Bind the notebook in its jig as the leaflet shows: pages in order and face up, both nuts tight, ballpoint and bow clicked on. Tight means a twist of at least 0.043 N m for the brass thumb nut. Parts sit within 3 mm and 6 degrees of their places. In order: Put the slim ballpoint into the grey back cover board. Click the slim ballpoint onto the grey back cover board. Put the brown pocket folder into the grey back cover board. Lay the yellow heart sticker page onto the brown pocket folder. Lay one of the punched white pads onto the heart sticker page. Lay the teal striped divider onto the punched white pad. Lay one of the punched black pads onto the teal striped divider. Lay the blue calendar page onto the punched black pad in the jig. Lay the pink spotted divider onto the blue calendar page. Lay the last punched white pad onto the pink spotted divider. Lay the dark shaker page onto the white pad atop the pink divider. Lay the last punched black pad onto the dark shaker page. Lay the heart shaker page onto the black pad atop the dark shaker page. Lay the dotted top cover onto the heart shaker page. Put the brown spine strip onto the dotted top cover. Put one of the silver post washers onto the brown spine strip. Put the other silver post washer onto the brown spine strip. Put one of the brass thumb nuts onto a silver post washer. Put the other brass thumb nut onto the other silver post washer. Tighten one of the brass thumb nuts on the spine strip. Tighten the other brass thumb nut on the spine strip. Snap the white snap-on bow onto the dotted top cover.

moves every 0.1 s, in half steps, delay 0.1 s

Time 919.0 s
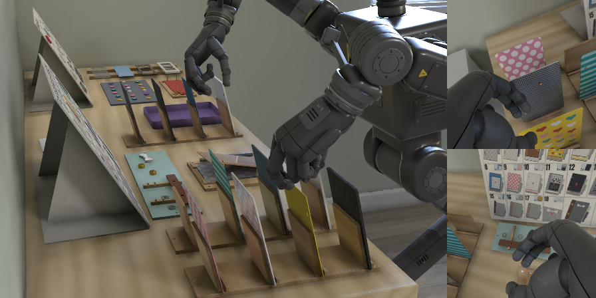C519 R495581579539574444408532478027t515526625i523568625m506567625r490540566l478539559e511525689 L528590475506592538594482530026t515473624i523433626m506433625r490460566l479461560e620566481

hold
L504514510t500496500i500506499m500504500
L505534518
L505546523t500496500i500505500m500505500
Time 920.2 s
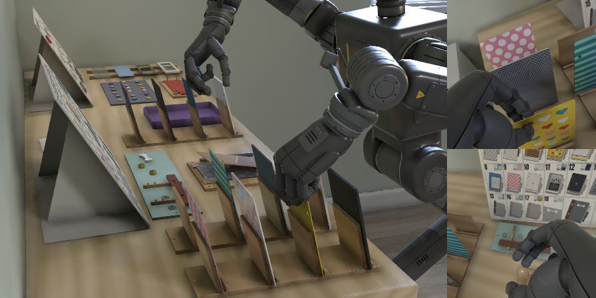C519 R495581579539574444408532478027t515526625i523568625m506567625r490540566l478539559e510525689 L528600479506592538594482530000t515463624i524448626m506448625r490460566l479461560e623568482

L506454517t500499500i500501500m500501500
L513440551t502485494i498507497m499506496r500500498l500500499
L517438589t504471486i496514493m499513492r500500497l500500497
L503456619t505463479i495519490m498518489
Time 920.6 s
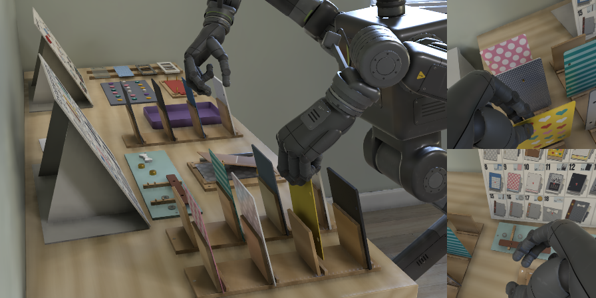C519 R495581579539574444408532478027t515526625i523568625m506567625r490540566l478539559e511525689 L530590488505593537594483530000t515460624i524449625m505449625r490460564l479461558e624568482

L481478633m500517489r500500497l501500497
L463494640i495519490r500500497e455478496
R499498503e502496496 L459498640l501499498e444468493
L462498641r500500497l500500498e431462496
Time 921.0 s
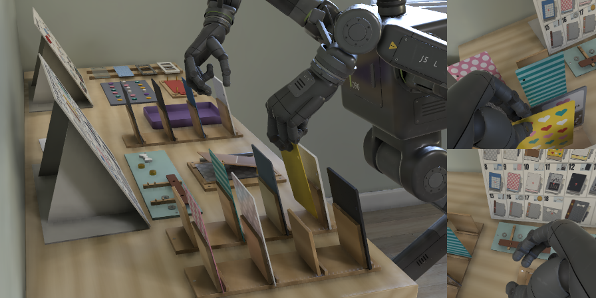C519 R495581579539573444408532478027t515526625i523568625m506567625r490540566l478539559e511525689 L525588514506593537594482530000t515459623i523449625m506449625r491460561l479461555e617564481

L463498640e418458502
L458496638502500499500r499500497l500500498
L453498634502500496500
L439496624504500491500
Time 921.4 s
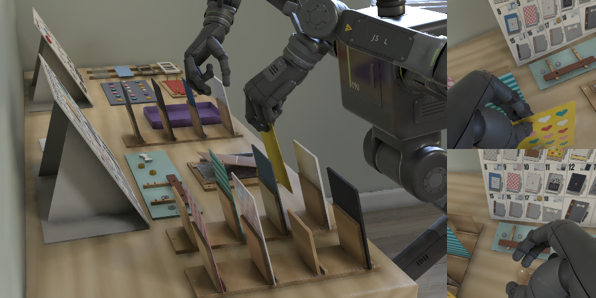C519 R495581579539574444408532478027t515526625i523568625m506567625r490540566l478539559e511525689 L516588540507592537594481530000t515459623i523449625m506449625r490460558l479460553e598555482

L432498610506500484500r500499499l500499499e369448543
L437498583505500482500e389460545
L451498557505500485500
L473498529r500499499l500499499
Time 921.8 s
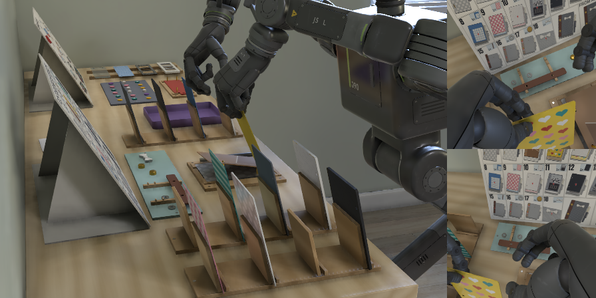C519 R495581579539573444408532478027t515526625i523568625m506567625r490540566l478539559e511525689 L505588557517590540591470529000t515459623i523449625m506449625r490459557l478459552e576547490

hold
hold
Lr500498499
hold
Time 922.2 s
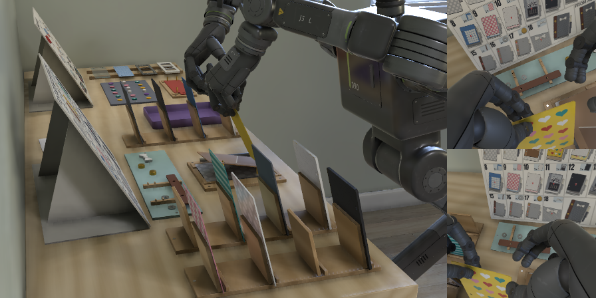C519 R495581579539574444408532478027t515526625i523568625m506567625r490540566l478539559e511525689 L503587558518590541591469529000t515459623i523449625m506449625r490457556l478459551e574547491

hold
hold
L502498499
hold
hold
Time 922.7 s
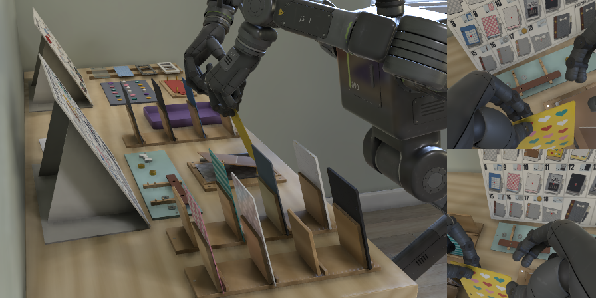C519 R495581579539573444408532478027t515526625i523568625m506567625r490540566l478539559e511525689 L503588558518590541591469529000t515459623i523449625m506449625r490457556l478459551e575547491

hold
R511512491498502497500t500504500i500498500m500497500
R519528481497504495500t500506500i500496500m500495500
R524538475496506493500t500506500m500495500
R523534476496506493500t500506500i500496500m500495500
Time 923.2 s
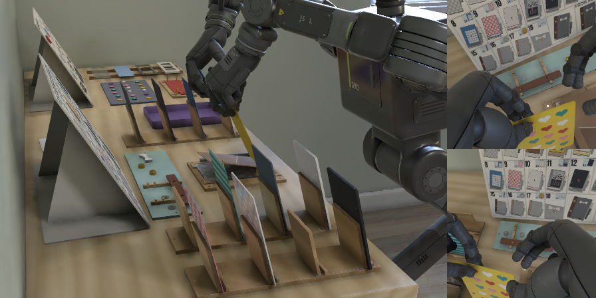C519 R497584576539572443408534479019t515530625i523565625m506564625r490540566l478539559e510525686 L503588558518590541591469529000t515459623i523449625m506449625r490457556l478459551e575547491

R516520485t500505500i500496500m500495500
Rt500505500i500496500m500495500
R504500502499500498500t500505500i500496500m500495500
R502498503t500505500i500496500m500495500
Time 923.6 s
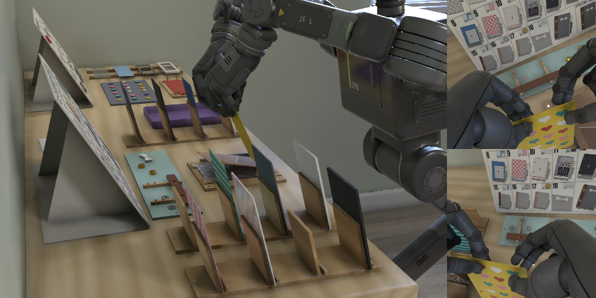C519 R500588573540570441409536480008t515536625i523560625m506557626r490540566l478539559e509525683 L503588558518590541591469529000t515459623i523449625m506449625r490457556l478459551e575547491

Rt500506500i500495500m500495500
Ri500495500m500495500
Rt500502499i500495500m500499499
Rt500502499m500498499 Lt502482492i497510496m499509495
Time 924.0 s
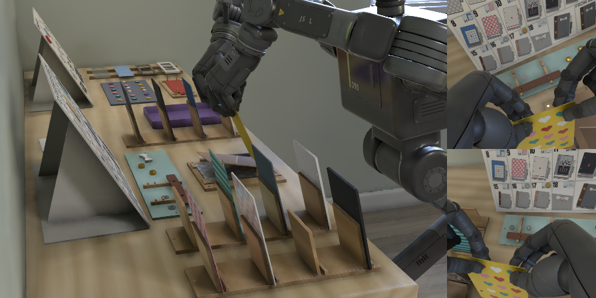C519 R500588574541569441409536480000t515540625i523555626m506554627r490540566l478539559e509525684 L503588558518590541591469529000t515459623i523449625m506449625r490457556l478459551e575547491

Rt502517493i499494497m499491495r500500499l500500499 Lt501500500i500500501m500501500
Rt504531485i497488494m499484492r500500497l501500498 Lt500501500i500499500m500499500
Rt506540477i496483491m498480488l501501497 Lt500501500i500498500m501499500
Rr500500497 Lt500501499i500497499m500498499
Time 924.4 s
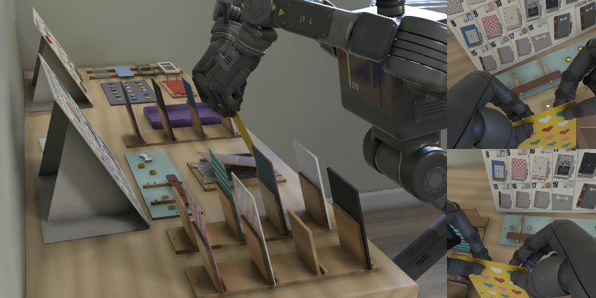C519 R500588574541569441409536480000t514542624i523553625m504552626r490540564l479539558e509525683 L503588558518589541591469529000t515462624i523448626m506448625r490457556l478459551e575547491

Ri497482491r500500497l501501498 Lt500501499i501494500m500497499
Rr500500497l500500498 Lt500508500i501489498m500490500r500502504l500500502
Rt505537478r500500497l500500498 Lt500514501i500484499m500486501l500501503
Lt500513501i500486500m500485501r500502507l501502506
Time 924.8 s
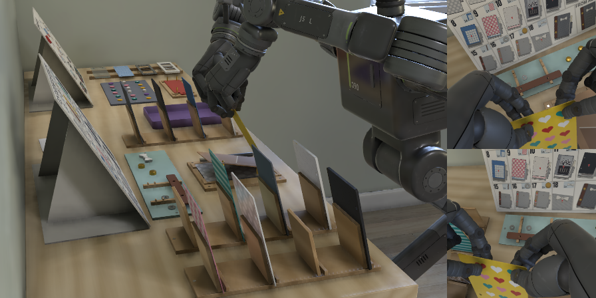C519 R500588574541570441409536480000t515543624i523553625m507552626r490540561l479540555e509525684 L503588558518589541591469529011t515467623i524440625m506441625r490458558l478459552e575547491

Rr500501497l500501498
Ll500500503
Lr500500502l500500502
Rr500501498l500501498 Lr500500502l500500502
